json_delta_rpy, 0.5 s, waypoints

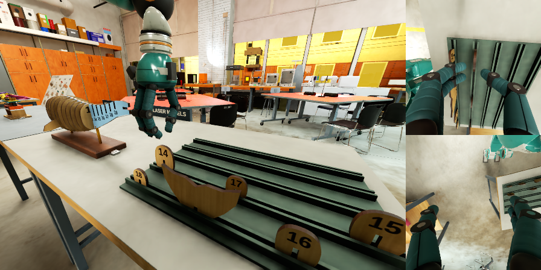R 291 -328 1333, 1 0 -100, 0 100 0, 126, tips 0 -75 146, 12 74 147, -12 74 147. L 359 343 963, -4 -1 -100, 98 20 -4, 26, tips 0 22 145, 12 -21 147, -12 -21 147. Base. Head 41 20. Camera 178 62 1064, 71 62 -34, 66 -75 0

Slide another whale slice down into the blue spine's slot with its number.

{"right": {"position": {"x": -0.3, "y": -0.6, "z": -0.2}, "rotation": {"roll": 0.1, "pitch": 0.2, "yaw": 0.0}}, "left": {"position": {"x": 0.3, "y": 1.1, "z": -6.3}, "rotation": {"roll": -0.1, "pitch": -0.1, "yaw": 0.2}, "grip": 0.21, "thumb": {"thumb_x": 0.0, "thumb_y": 0.1, "thumb_z": 0.0}, "index": {"index_x": 0.0, "index_y": -0.1, "index_z": -0.1}, "middle": {"middle_x": 0.0, "middle_y": -0.1, "middle_z": -0.1}}, "base": {"forward": -0.1, "left": 0.4, "turn_left": 0.0}, "head": {"pan": -0.1, "tilt": 0.0}}
